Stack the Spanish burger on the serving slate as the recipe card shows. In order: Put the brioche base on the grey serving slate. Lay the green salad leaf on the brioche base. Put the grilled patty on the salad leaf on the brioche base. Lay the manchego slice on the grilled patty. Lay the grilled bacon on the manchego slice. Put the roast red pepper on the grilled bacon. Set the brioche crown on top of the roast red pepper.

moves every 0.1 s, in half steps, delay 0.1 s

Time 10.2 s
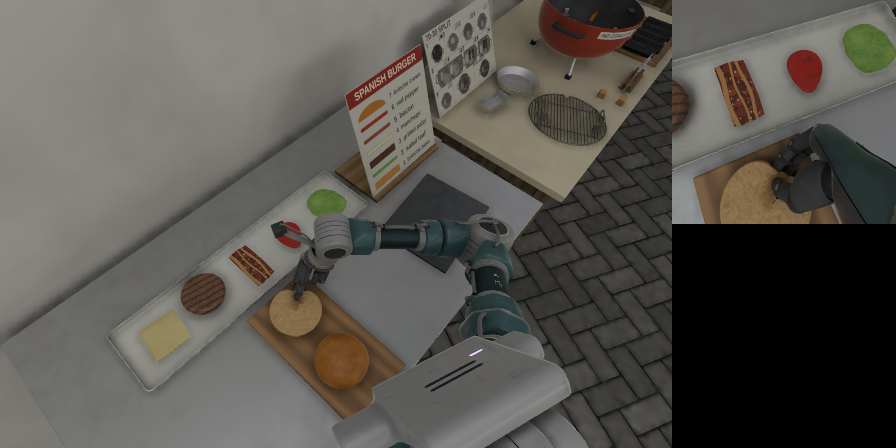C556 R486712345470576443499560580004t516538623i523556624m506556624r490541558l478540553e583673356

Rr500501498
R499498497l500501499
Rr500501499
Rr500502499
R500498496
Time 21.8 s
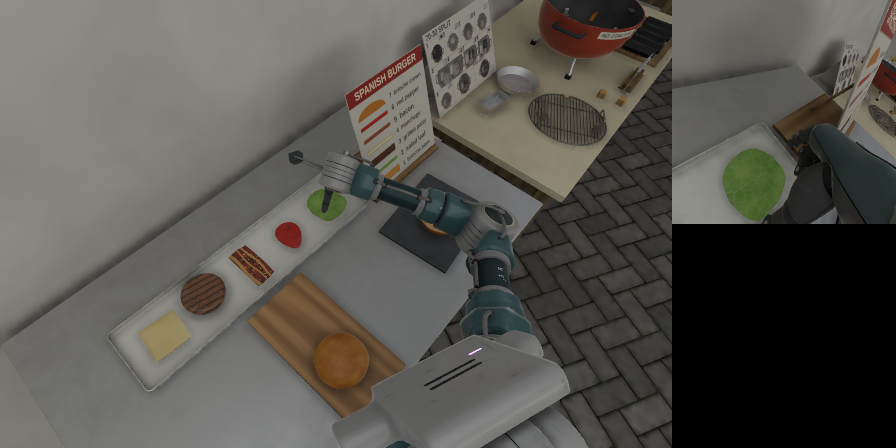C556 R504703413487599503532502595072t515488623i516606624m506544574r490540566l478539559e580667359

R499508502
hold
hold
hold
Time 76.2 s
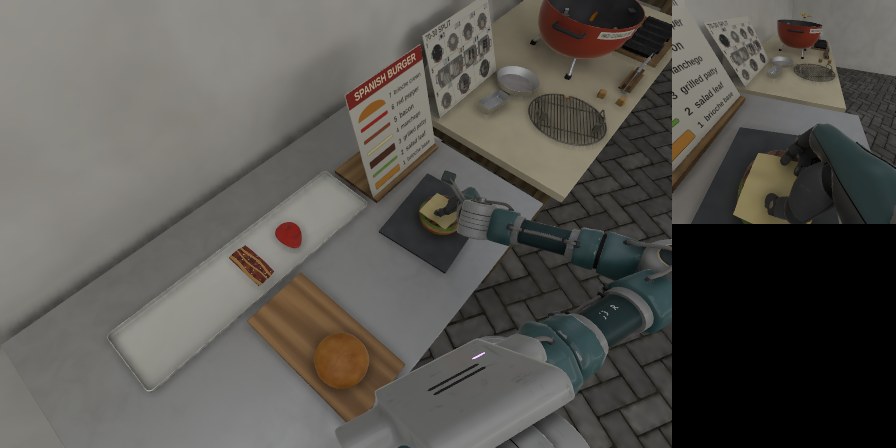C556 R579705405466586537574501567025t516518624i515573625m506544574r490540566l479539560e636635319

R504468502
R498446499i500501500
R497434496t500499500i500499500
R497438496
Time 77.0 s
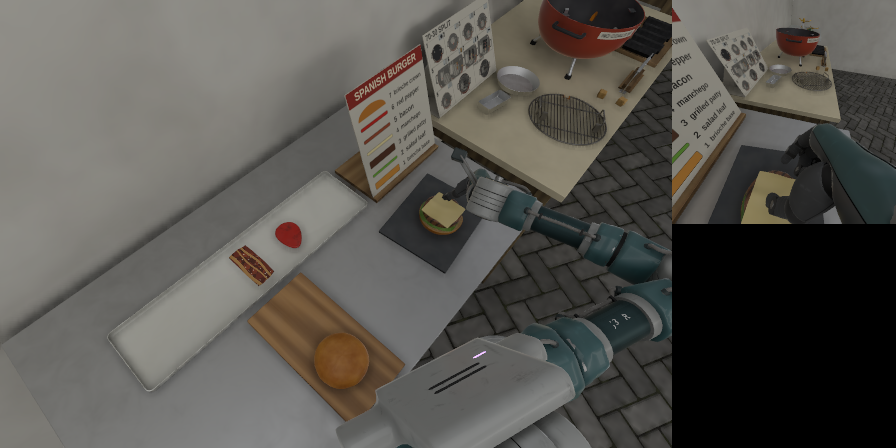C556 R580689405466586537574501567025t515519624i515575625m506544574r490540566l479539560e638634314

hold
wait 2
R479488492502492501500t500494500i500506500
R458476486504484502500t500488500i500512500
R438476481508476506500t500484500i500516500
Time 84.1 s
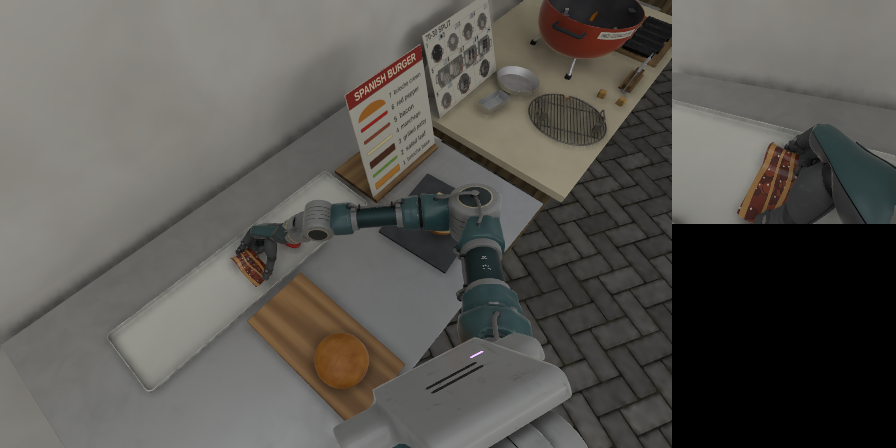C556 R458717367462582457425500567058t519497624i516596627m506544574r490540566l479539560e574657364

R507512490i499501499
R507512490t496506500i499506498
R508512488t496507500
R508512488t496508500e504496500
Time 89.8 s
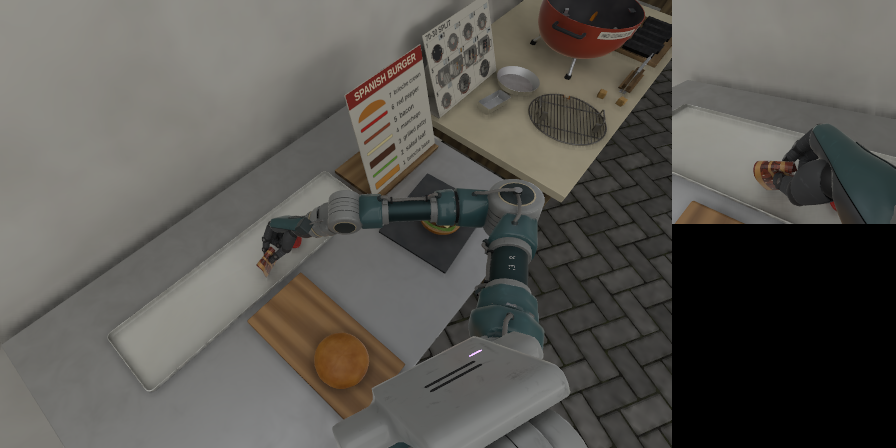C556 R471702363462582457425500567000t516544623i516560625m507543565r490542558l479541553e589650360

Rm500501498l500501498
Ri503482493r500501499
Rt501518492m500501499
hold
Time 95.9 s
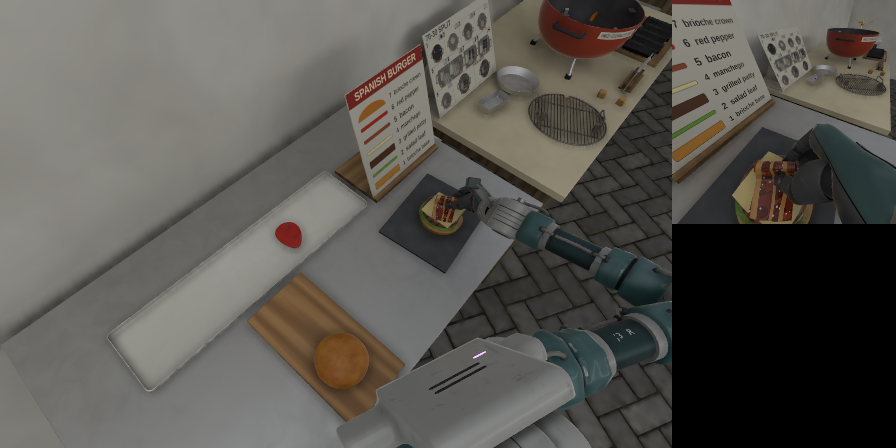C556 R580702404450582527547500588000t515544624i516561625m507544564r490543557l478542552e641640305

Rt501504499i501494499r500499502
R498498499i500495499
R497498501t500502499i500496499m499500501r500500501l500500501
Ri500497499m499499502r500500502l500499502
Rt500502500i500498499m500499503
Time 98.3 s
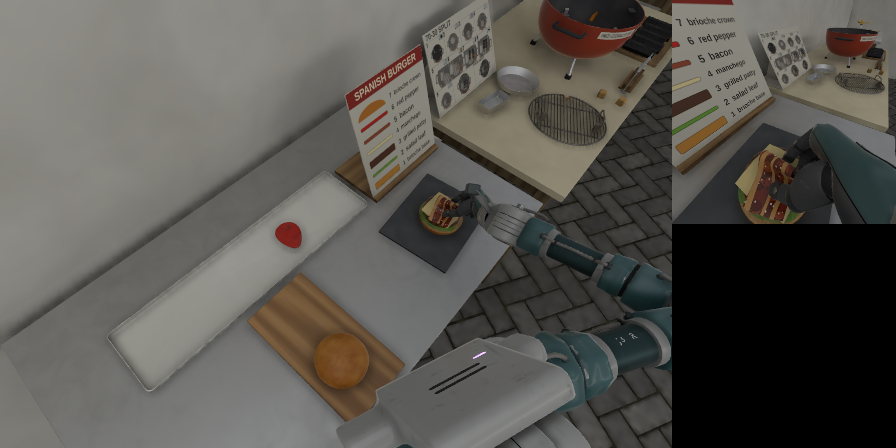C556 R580702401450582527547500588020t515523625i516573626m506543574r491541565l479539559e642640303

R500498504
R503498504e502508501
R503496504e498504499
R501492503
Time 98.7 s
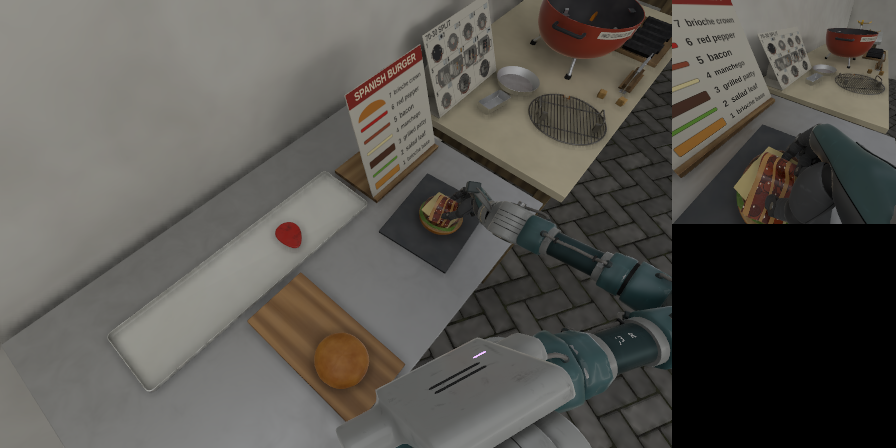C556 R580702402450582527547500588029t515517624i515577625m506543574r491540566l479539560e642641303

R499486502
R500480500
R499472497
R501464494
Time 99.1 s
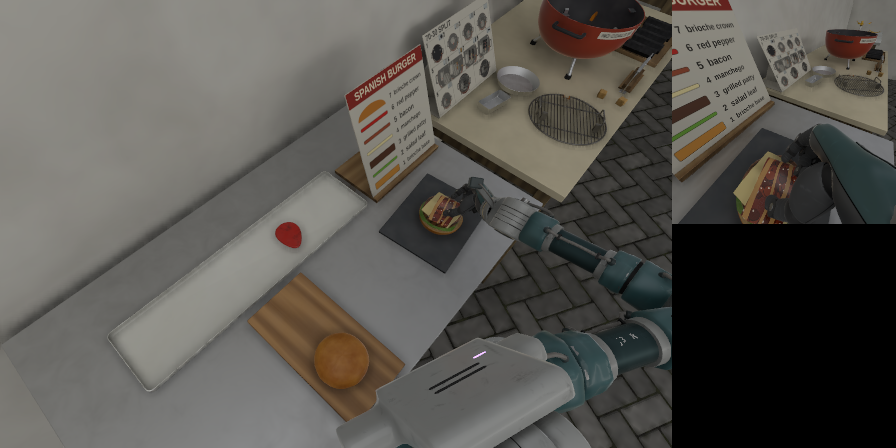C556 R581698402450582527547500588029t515517624i515577625m506543574r491540566l479539560e642639303

R503456490
R507452486
R510452480
R509458478
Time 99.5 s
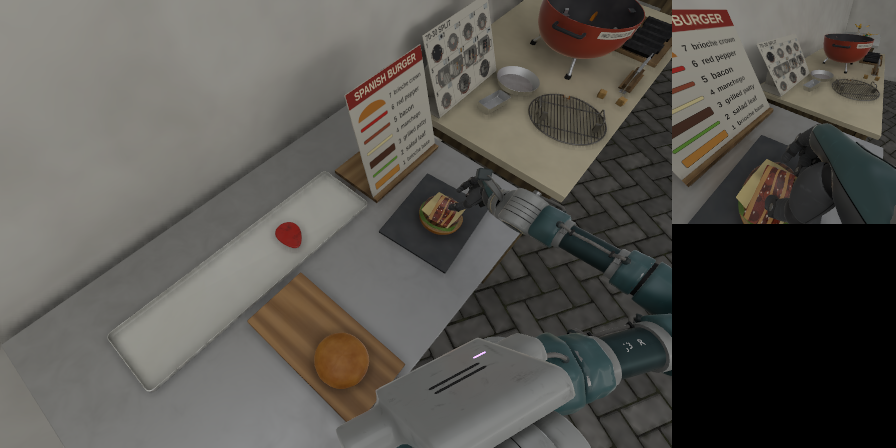C556 R582689400450582527547500588029t515517624i515577625m506543574r491540566l479539560e643636298

R506474483
hold
R498498499
hold
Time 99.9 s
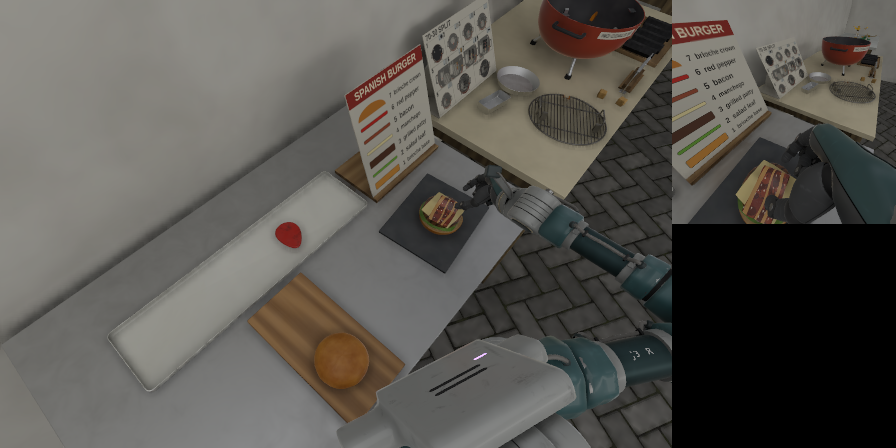C556 R583686398450582527547500588029t515517624i515577625m506543574r491540566l479539560e643635295

R496502500t500503500i500499500
R491512500499502497500t500509500i500493500
R483522503498502495500t500512500i500489500e498512521
R480530504496500494500t500511500i500489500e496512527
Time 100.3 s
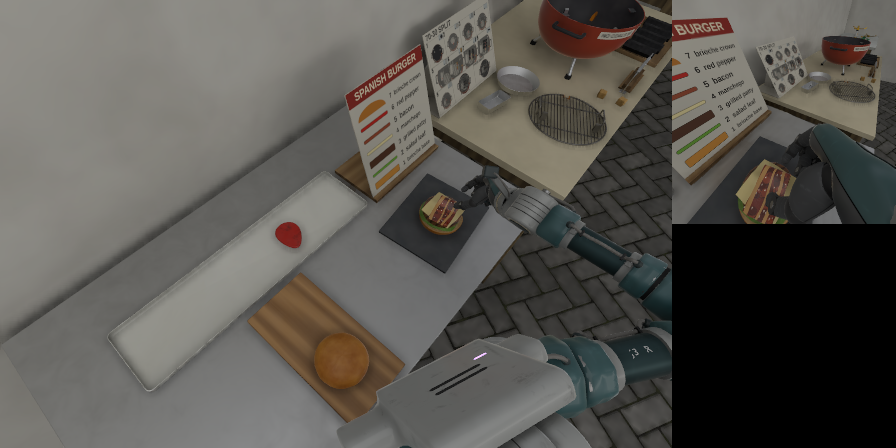C556 R582688398452583526548500588019t515524624i515571625m506543574r491540566l479539560e643636297

R480532504496500494500t500510500i500490500
R485534504496500494500t500499500i500499500
R485530504498500495500t501507498i501492498m500500499r500501498l500501499
R488534501498500495500t500501500i500498500m500500501r499500500l500501500
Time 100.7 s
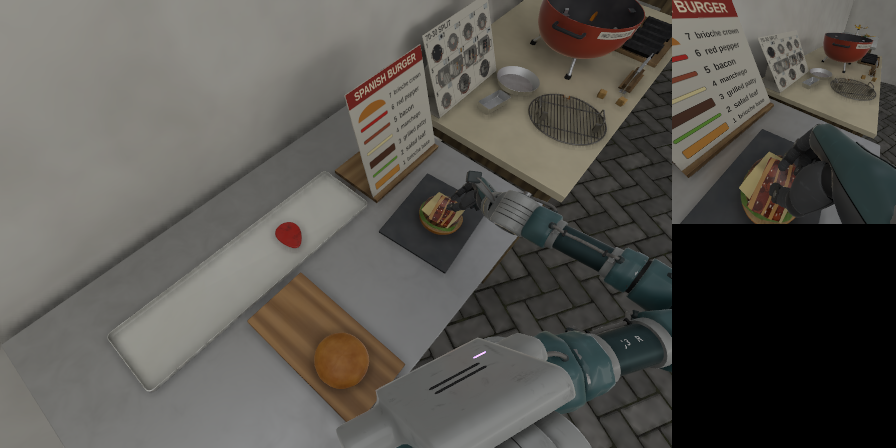C556 R579695399455586524547500588009t515530624i516563625m506543574r491540566l479539559e642637303

R489534499
R494532499499500497500t499500501i499500501m500500501r500500501l500500501
R494528499t500502500i500498500
R496518498t501511497i502489497m500500497r500501498l501500498
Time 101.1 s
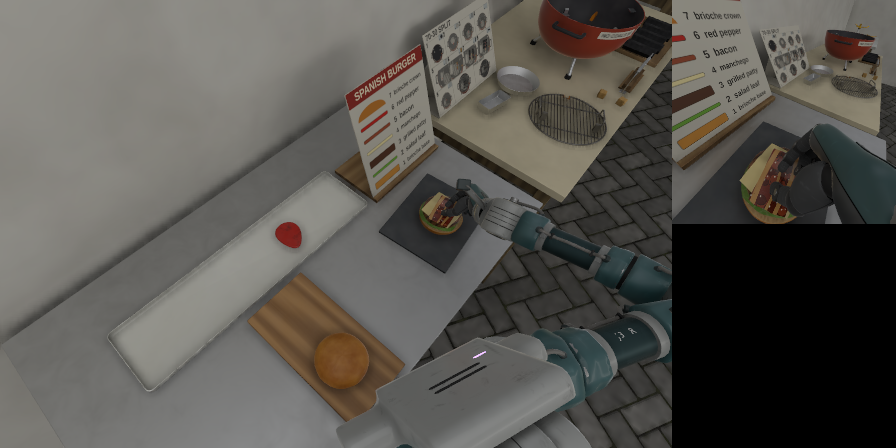C556 R578702399456587524547500588004t515533624i516560625m507543574r490540566l478539560e641638306

Rt500501500i500499500m499500500r499500500l501500500
Rt501507498i501494498m500500499r500500499l500500499
Rt499496502i499505502m500500501r500500501l500499501
Rt500503499i500497499r501500500l500500499
R498502499t501510497i502490497m500500497r500500497l500500497
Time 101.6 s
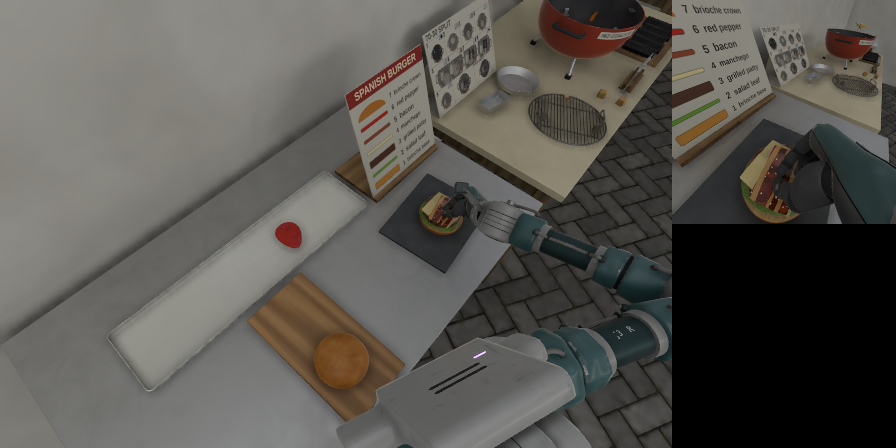C556 R577703399456587524547500588000t516538623i516556624m506543573r490540565l479539559e641638307

R498504499t500497501i500503501m500500501r500500501l500500501
R498506499i499506502l500500501
R499506497r500500502
R499508497
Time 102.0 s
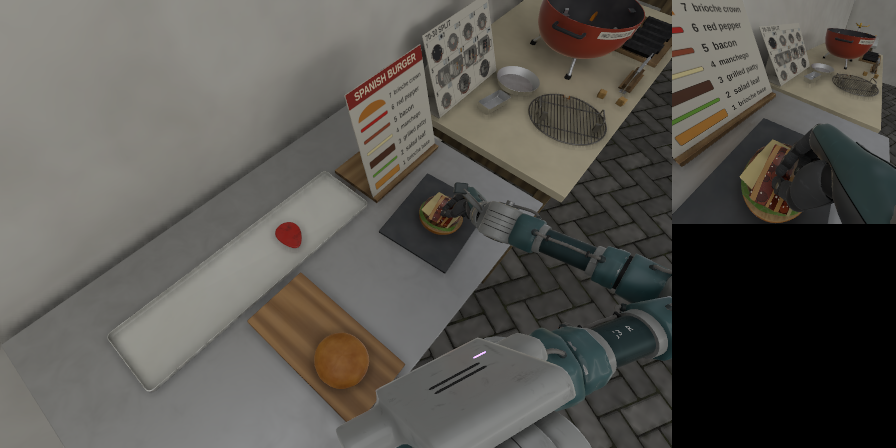C556 R578704399456587524547500588000t515536624i516558625m506543574r490540566l478539559e641639307

R499508497
R498506499
R498498499t499499500
hold
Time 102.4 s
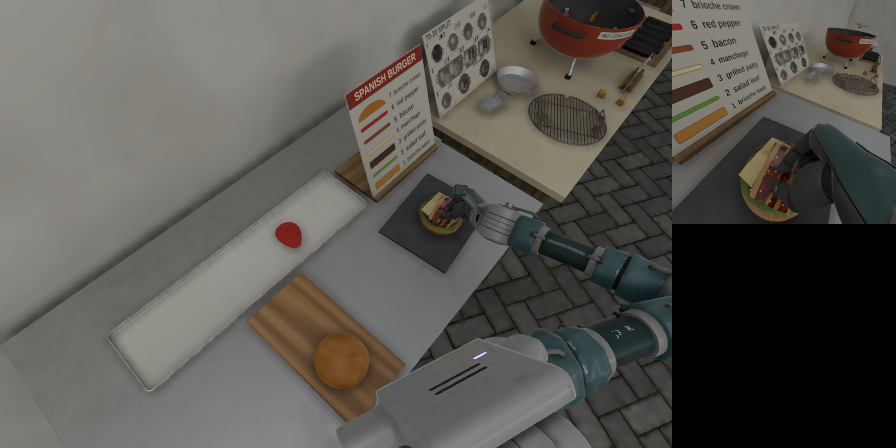C556 R578705399456587524547500588001t516535624i516559625m506543575r490540566l478539559e641639307

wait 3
Rt499499500
hold
R498502499
R495504496
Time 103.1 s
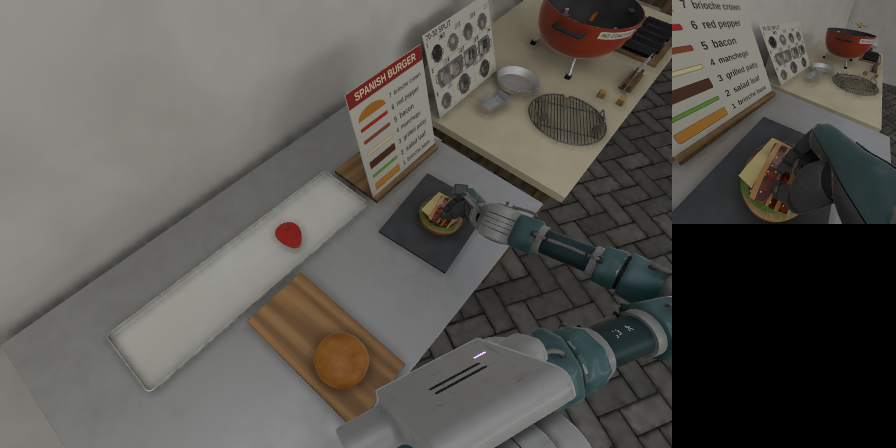C556 R578704399456587524547500588002t515534624i516559625m506543575r490540566l478539559e641639307

R490502488
R485502481
R481502480
R481502480t499498501
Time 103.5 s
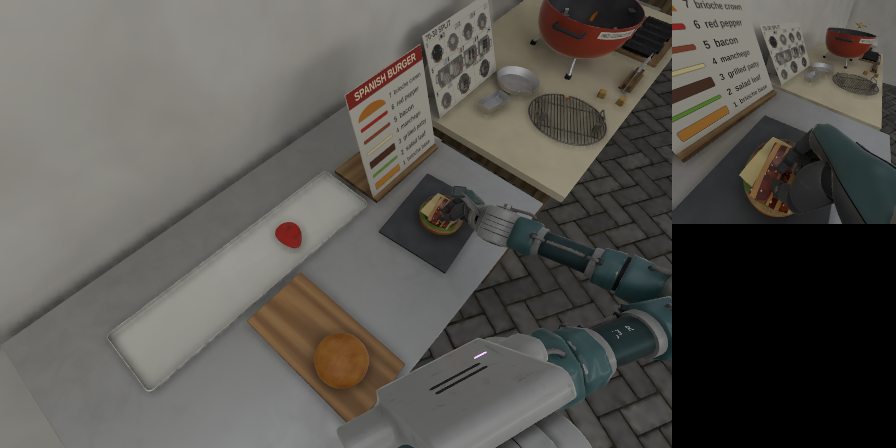C556 R576705397457587524548500588002t515535624i516560626m506543575r490540566l478539559e641639307

R481502480t499498501
R481502480
R481502480t501501500
R484502483
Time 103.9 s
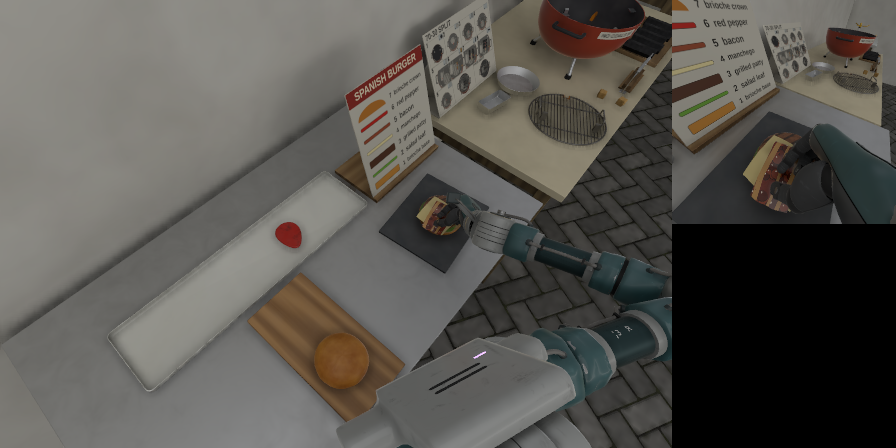C556 R572705393456587524548500588004t514533625i516560626m506543575r490540566l478539559e641639307

R490500488
hold
hold
hold
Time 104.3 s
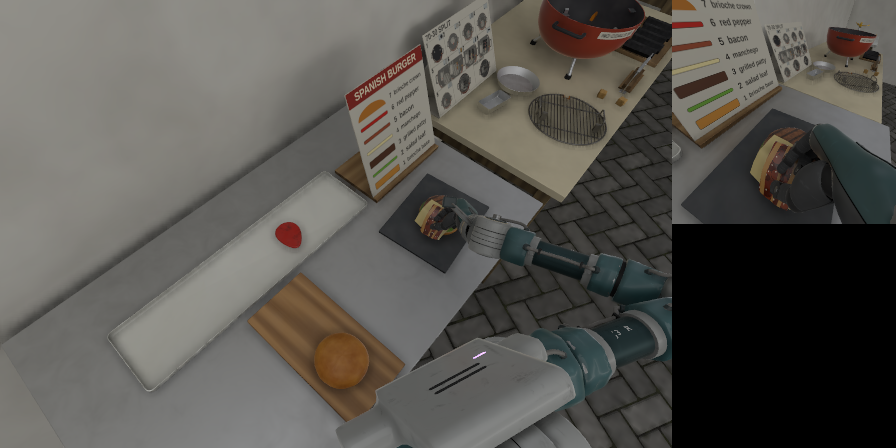C556 R571705392456587524547500588003t515534625i516559625m506543575r490540566l478539559e641639307

hold
Ri499500500
hold
hold
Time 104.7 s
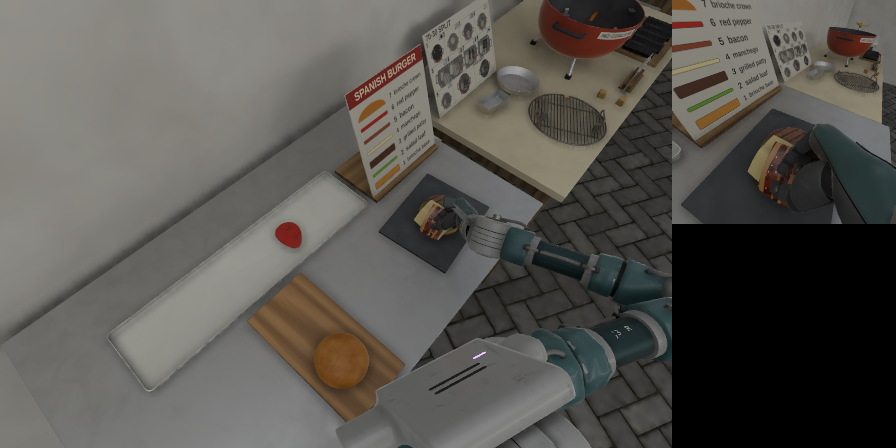C556 R571705392456587524547500588002t515534625i516559625m506543575r490540566l478539559e641639307

hold
R505502507
R511502514
R514500518
R516500517i499503501
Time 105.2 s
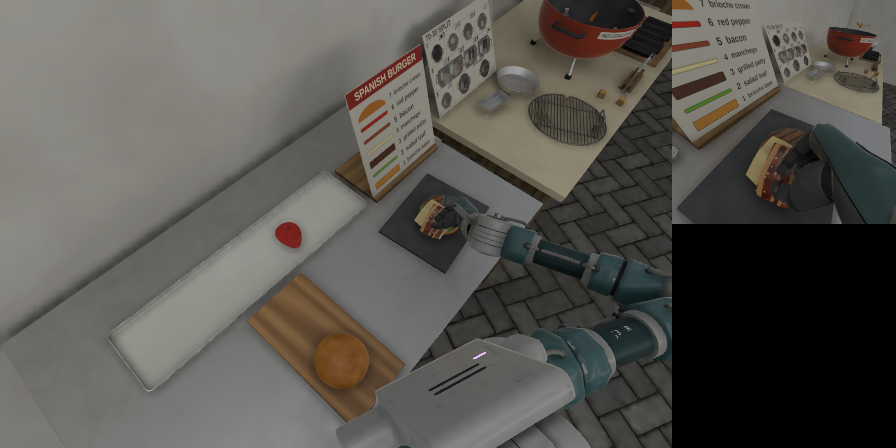C556 R572705394456587524547500588001t515534625i516556625m506543575r490540566l478539559e641639307

R515500519i499504501
R515500519i499505501
R515498519
R515498519i499506502
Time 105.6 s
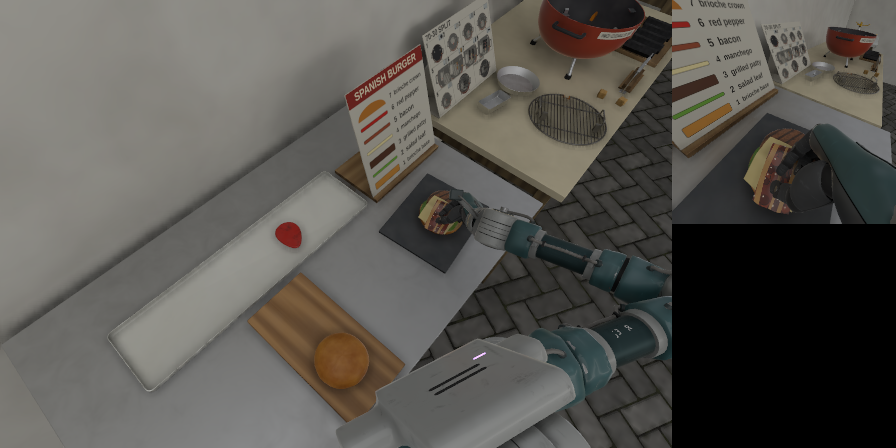C556 R576705397456587524547500588001t515534625i516557625m506543575r490540566l478539559e641638307

R514500516
R513500515i499506502
R508500511i499505501
hold
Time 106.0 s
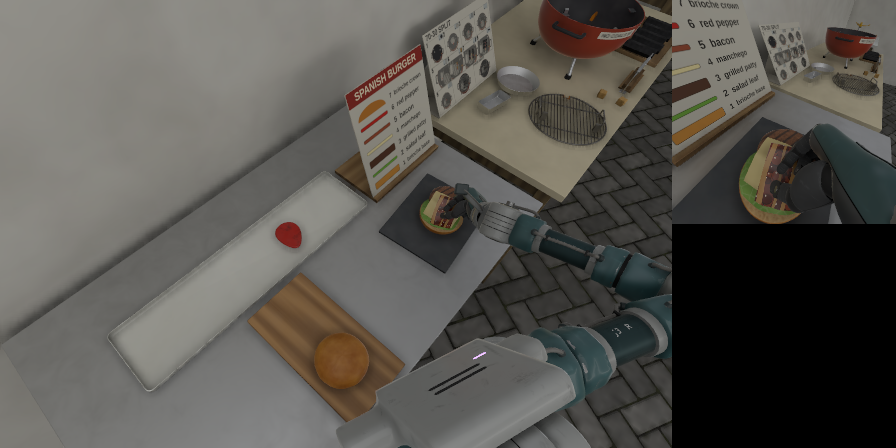C556 R579705401456587524547500588003t515534625i516559626m506543575r490540566l478539559e640638308

hold
Ri499504500
R498498499
R499488502498500499500i499503500
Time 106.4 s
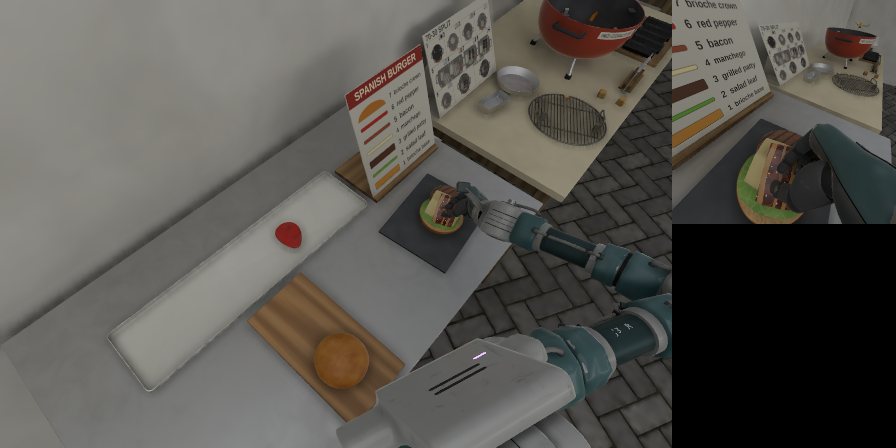C556 R579705401456587524547500588003t515534625i516560626m506543575r490540566l478539559e640638308

R502478505496500498500
R506468516490502493500e496492513
R508464529482502487500i500499500e485494535
R509468540475502483500i500497500
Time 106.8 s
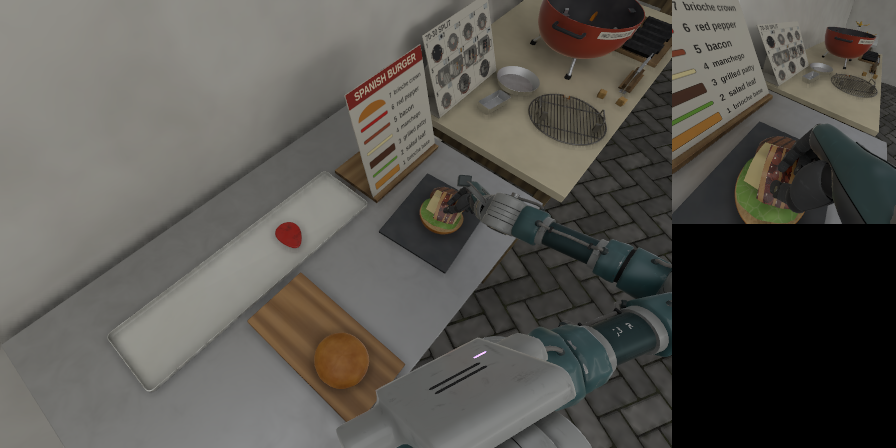C556 R581700404459589520548502588004t515534625i515562626m506544575r490540566l478539559e639636311

R509478545471500481500
R513484546471500481500
R513492542473500482500
R510496534478500485500
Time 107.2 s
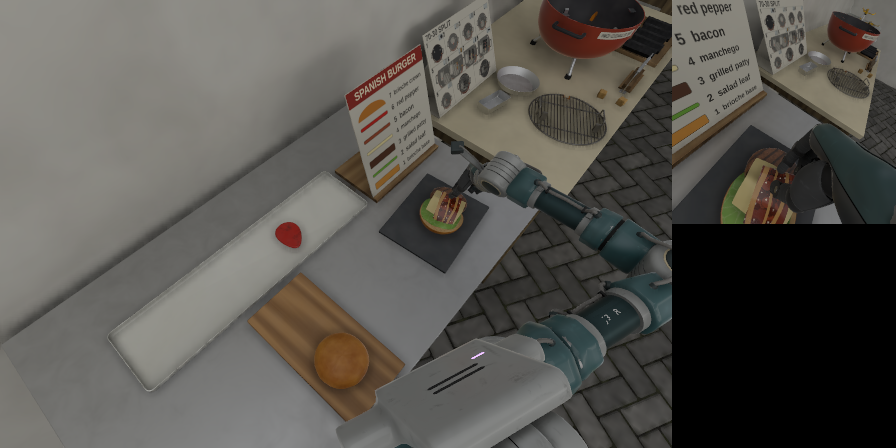C556 R584696412471596501549514586003t515534625i516560626m506543575r490540566l478539559e633637324

R507498526484500488500
R505498513490500493500
hold
hold
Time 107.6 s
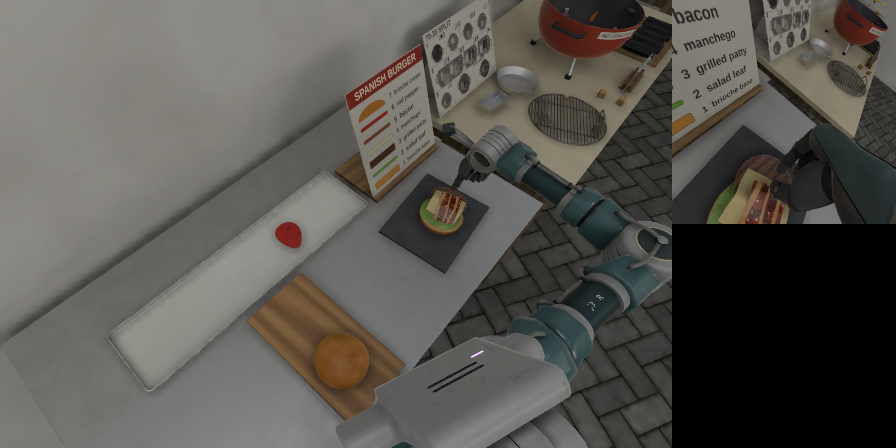C556 R586696417478597490550520584003t515534625i516559626m506543575r490540566l478539559e629639330

hold
hold
hold
Rt499495501i500507501m500500504
Rt499481502i500519502m499502519
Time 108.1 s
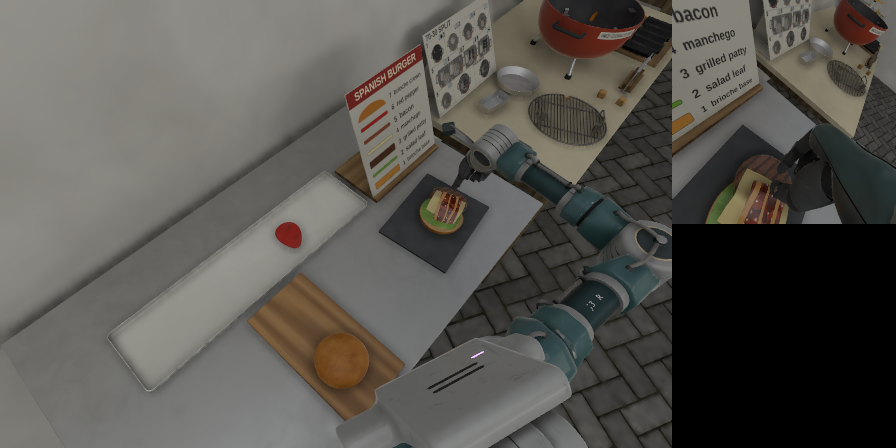C556 R586696417478597491550520584003t515534625i516560626m506543575r490540566l478539559e630639330

Rt500468501i503530502m498522541
Rt501464499i505531500m498551545
Rt501470496i507528496m501558530
Ri506517496m502542510
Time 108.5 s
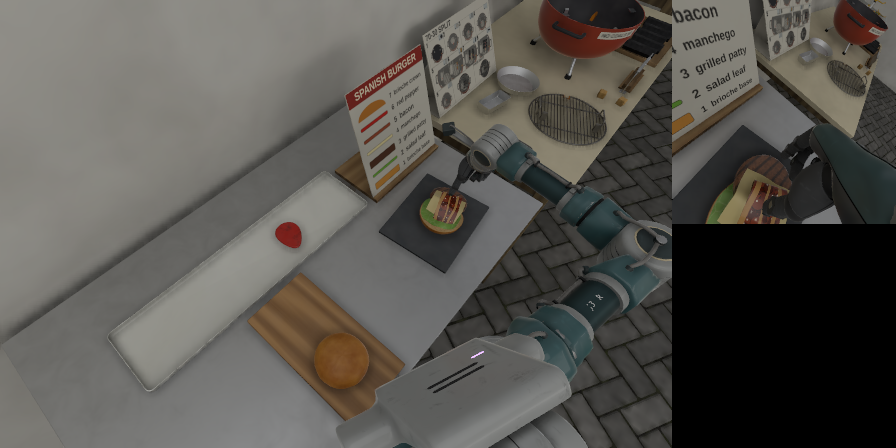C556 R586696417478597491550520584069t515500626i519593628m504575622r490540566l478539559e630639330

Rm502520500
Ri502506498
hold
hold
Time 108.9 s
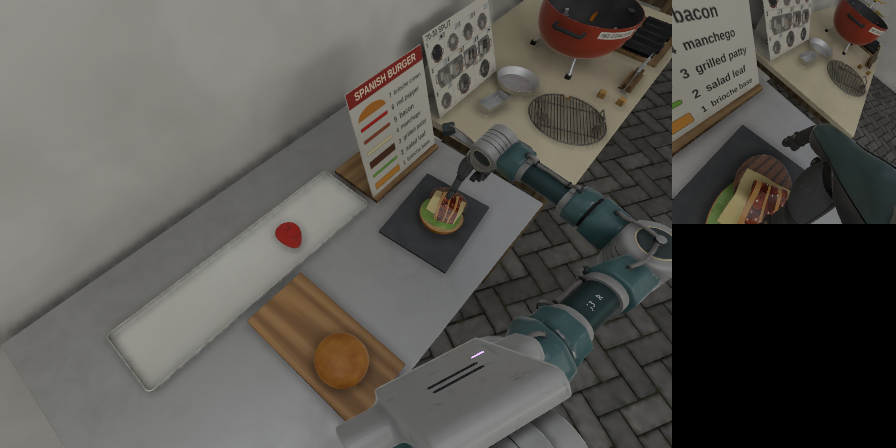C556 R586696417478597491550520584096t515488623i524603625m506606625r490540566l478539559e630639330

hold
hold
hold
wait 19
R504502506494498504500t500510501i500496500m500495500
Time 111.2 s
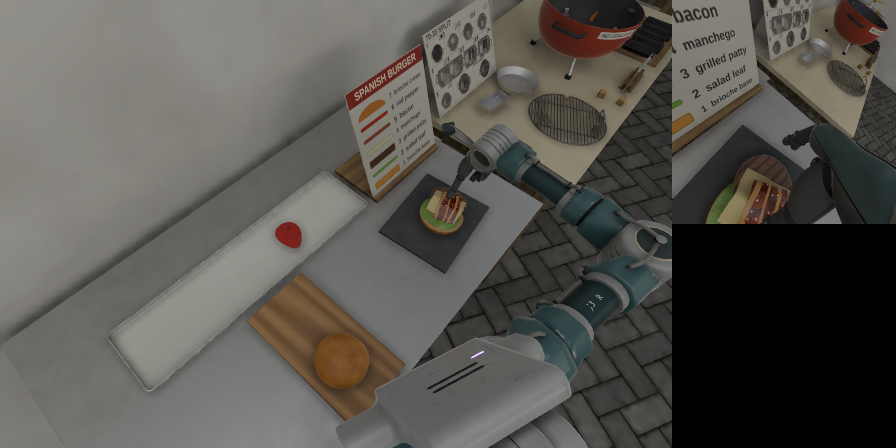C556 R586696417478597491550520584096t515488623i524604625m506606625r490540566l478539559e630639330

R507506512488498507500i500490500m500490500
R511514519481498511500t499510501i500491500m500488500
R511520519476498513500t499506501i500502499m500498500
R510524516475500515500t500514501i500499500m500495500r500500498l501500499
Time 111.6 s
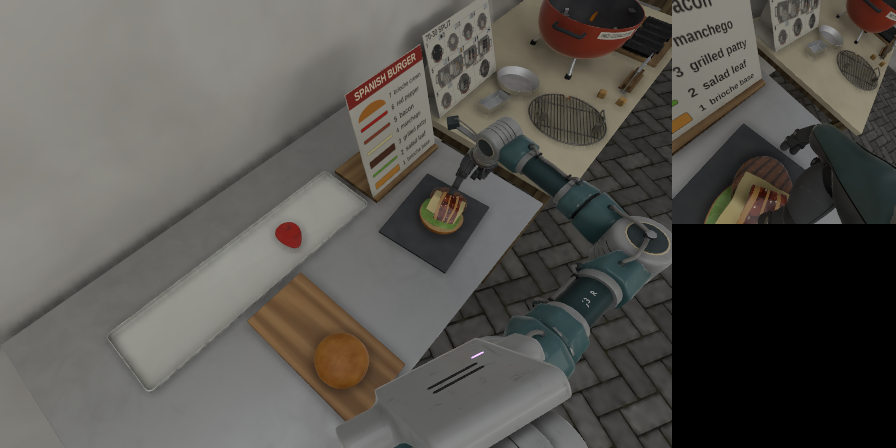C556 R588699420471593478547534581081t515499624i524595626m506596625r490540566l478539559e626640334

R509526513475500515500t500503500i500499500m500498500r499500500l501500500
R506526510478500514500t501509500i500492500m500493500r500500499l500500499
R505526507479500512500t500493499i500499499m500499500r500500501l500500501
R504522502485500508500t500494500
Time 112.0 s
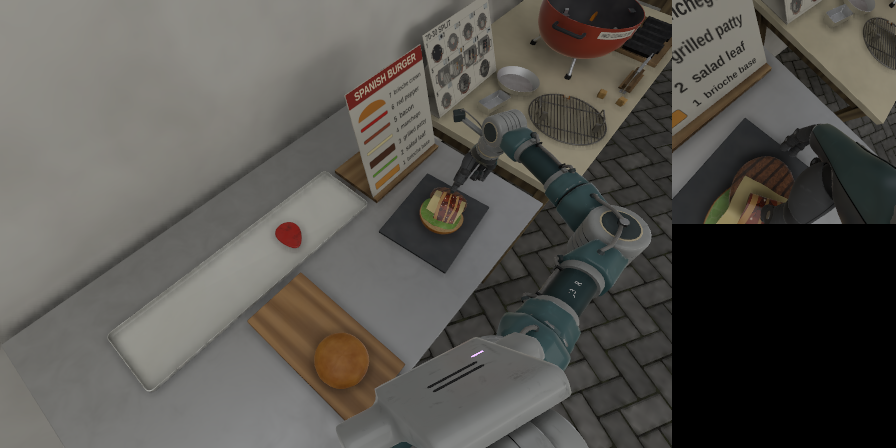C556 R589704423462585463543552574070t515507625i524591626m506592625r490540565l478539559e620643341

R501518498488500505500
R499514493494500504500
R497512492
R496508489503500499500
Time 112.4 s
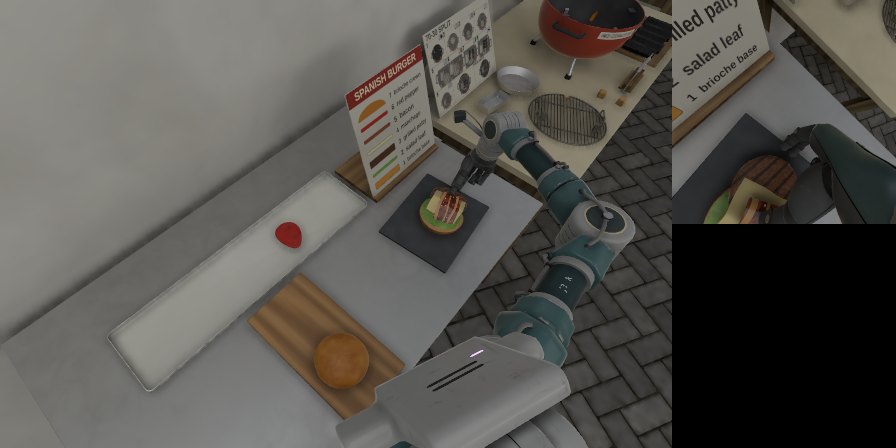C556 R589708422460581458541557571079t515500625i524594625m506593625r490540566l479539560e618644343

R493504488504500497500
R492500485507500495500
R492500485510500494500
R494498486514500494500
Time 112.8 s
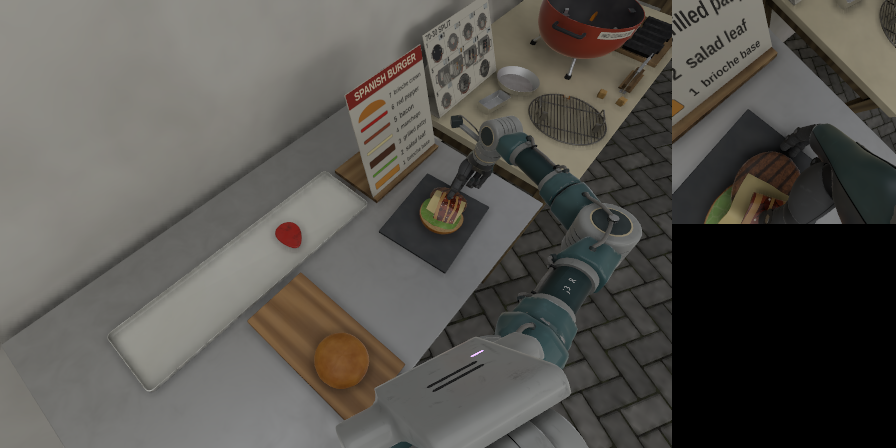C556 R587709420462584462543553574079t515500625i524594625m506593625r490540566l479539560e621643341

R495496487515500492500
R495494487518500491500
R493492488520500490500
R494492486521500488500
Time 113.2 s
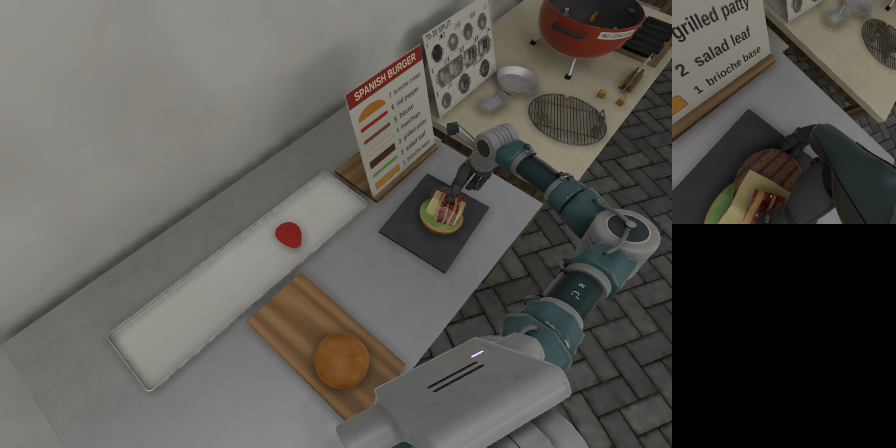C556 R586709419468591473546540579079t515500625i524594625m506593625r490540566l479539560e625641336

R492492485520500487500
R492492485519500489500
R492494485516500490500
R495496488512500495500
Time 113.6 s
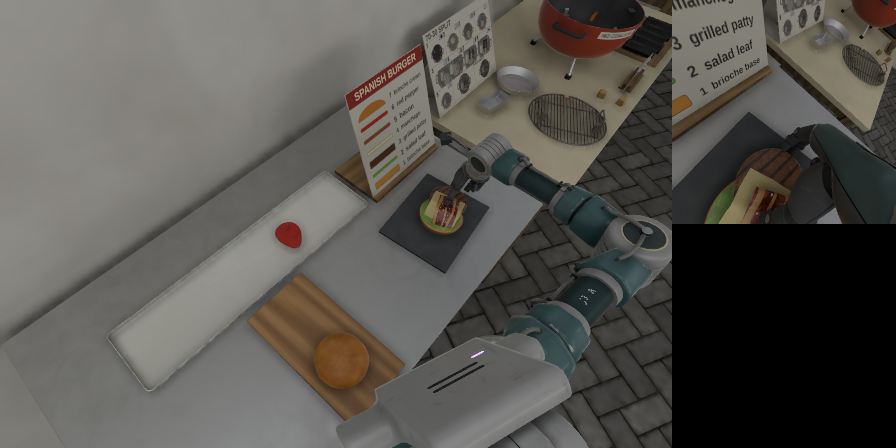C556 R585707417476596485548525584079t515500625i524594625m506594625r490540566l479539560e628639332

Rt500501499
hold
hold
Rm500498500
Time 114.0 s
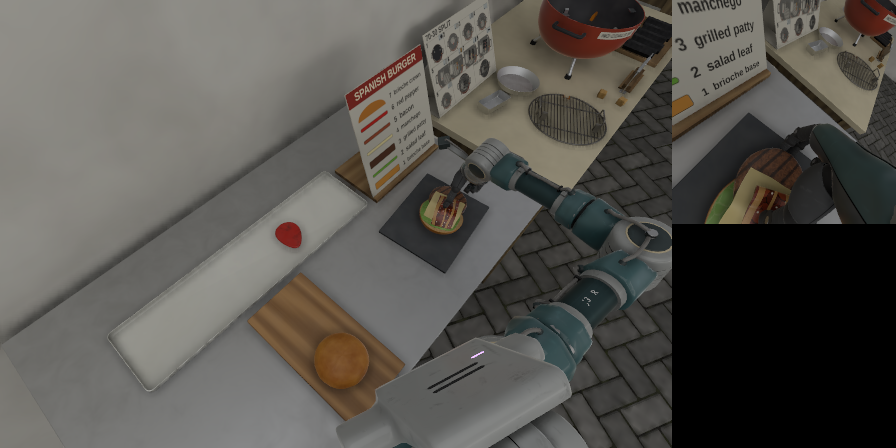C556 R585707416476596487549523584079t515500624i524594625m506594625r490540566l479539560e628638331

R498498495497500501500t500508500i500493500m500494500
R497498492496500503500t500513500i500487500m500489500
R497500492494500504500t500515500i500486500m500488500
R495500491t500514500i500487500m500488500
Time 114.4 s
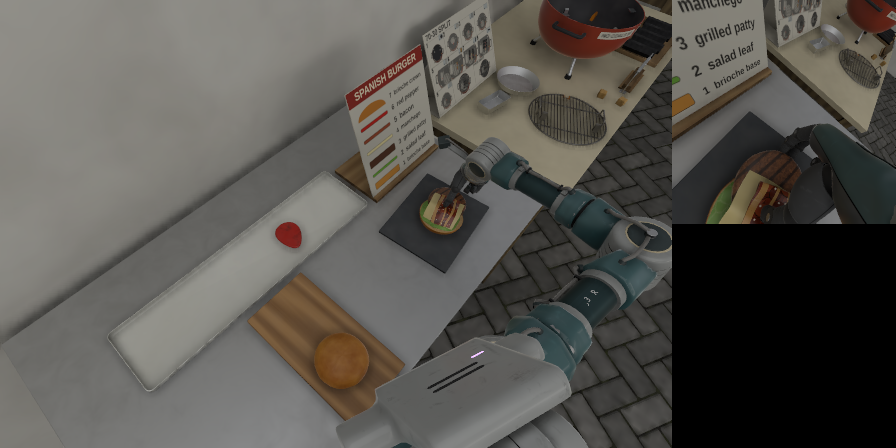C556 R585707415475596485548526584062t515509624i524585625m506586625r490540566l479539560e628638331

R495498491496500503500t500510501i500489500m500488500
R494498490496500503500t500505500i500497500m500497499
R495500491494500504500t499500500i500498500m500499500
R495500491494500504500t500503500i500495500m500495500
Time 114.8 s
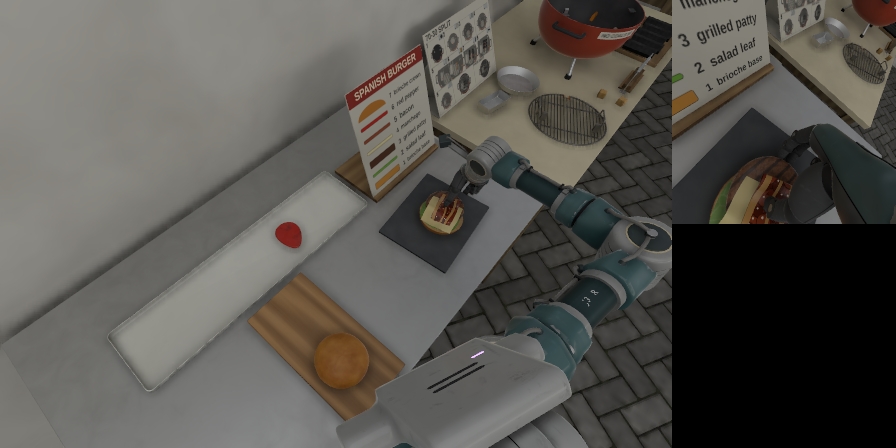C556 R584707414473594481548530583051t515515624i524580625m506581625r490540566l479539560e628638332

R495500491494500504500t500504500i500495500m500495500
R496498489495500502500i500495500m500495500
R495498491494500504500t500503500i499499500m500498500
R495500491494500504500t500511499i499494500m500494499r500500499l500500499
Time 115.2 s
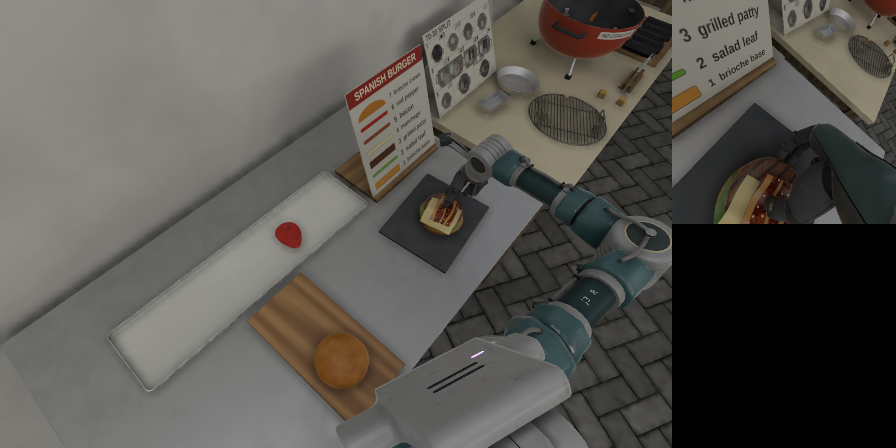C556 R583707413471593477547535581045t515517624i524576625m506577625r490540566l479539560e628639332

R495500491493500505500t500502500i500498500m500498500r500500501l501500500
R497500492493500505500t500504499i500497499m500497499r499500500
R496498494494500504500t500499500i500499500m500499500r500500501l500500501
R498498495m500498500
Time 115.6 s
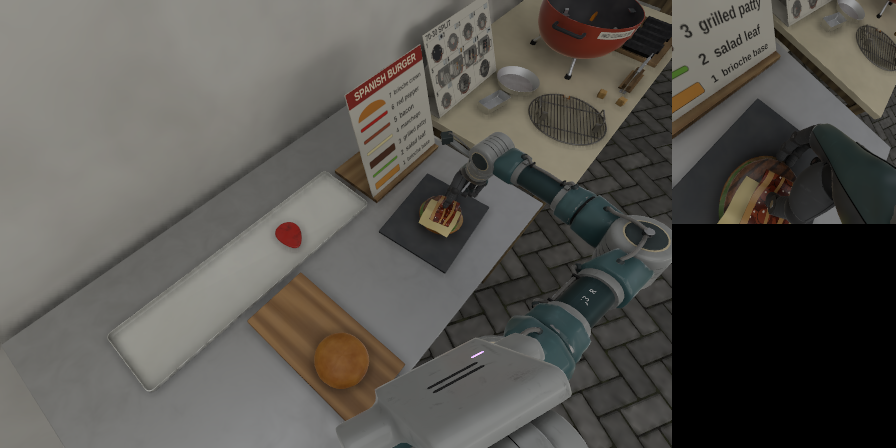C556 R582707412468591473546540579040t515520624i524574625m506575625r490540566l479539560e628639332

hold
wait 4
R502500496t500501500
hold
Ri500500499
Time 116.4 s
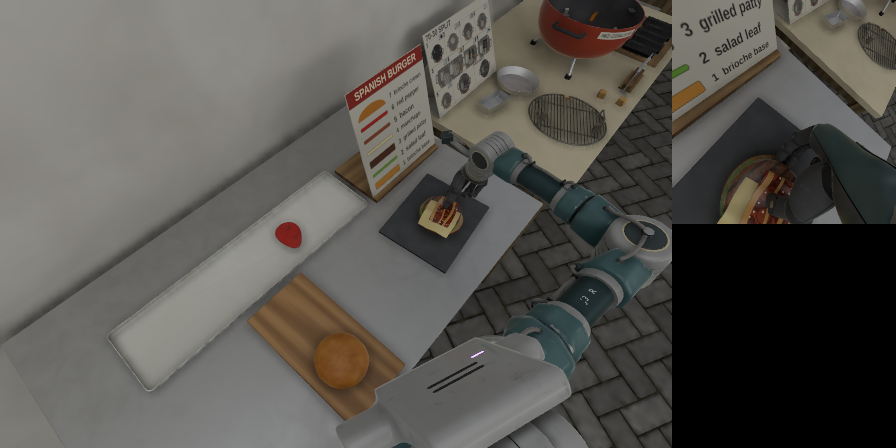C556 R583707411468590472546541579041t515519624i524574626m506574625r490540566l478539560e628639332

hold
hold
R504494491508502497500t499501500
R509486487516502494500i500500501
R508478488523502494500m499498500
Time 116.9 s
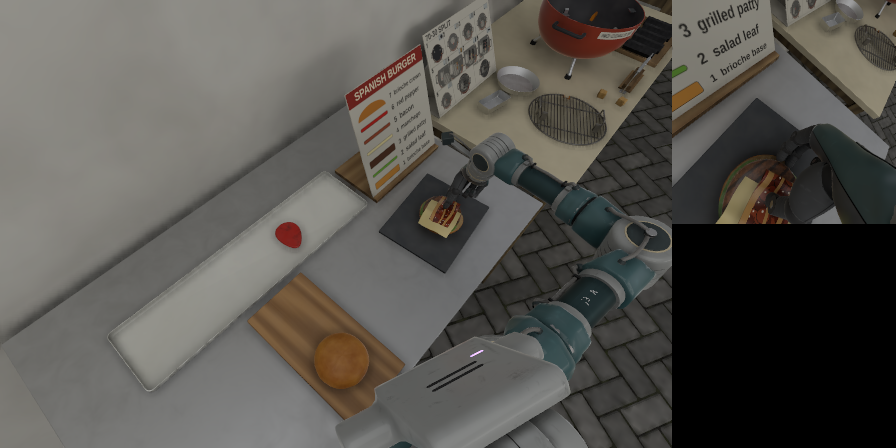C556 R584706411469592477547536581040t515520624i524574625m506574625r490540566l478539560e629638330

R504472495528502494500m500499500
R502472501532502493500m500501500e518494473
R503474504533502492500e519498471
R505482504532502493500m500501500
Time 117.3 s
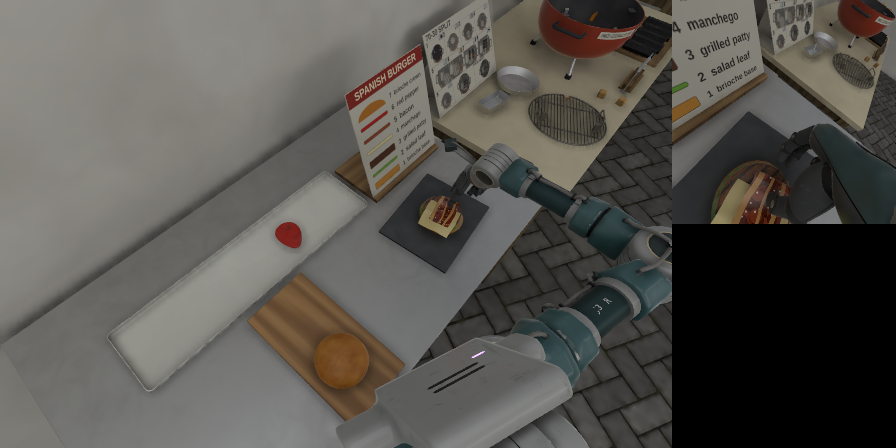C556 R585701412474597498550515585039t515520624i524574626m506574625r490540566l478539560e633636324

R505492503529500494500
R503502499525500494500
R500508496520500496500
R496510494
